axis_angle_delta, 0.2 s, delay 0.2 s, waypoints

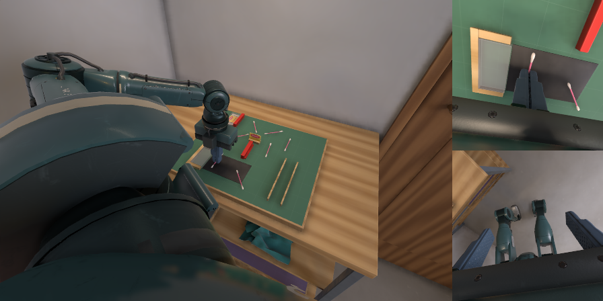R 338 -98 261, 0 0 -100, 0 -100 0, 110. L 294 473 40, 0 1 -100, 50 -87 0, 1. Base. Head 58 43. Camera 73 70 500, 39 62 -68, 85 -53 0

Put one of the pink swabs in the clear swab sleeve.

right position: 0.0 0.0 0.0
left position: 0.0 -0.1 -0.5; rotation: 0.07 0.27 0.96 0.6; gripper: 0.0
base: 0.0 0.0 0.0
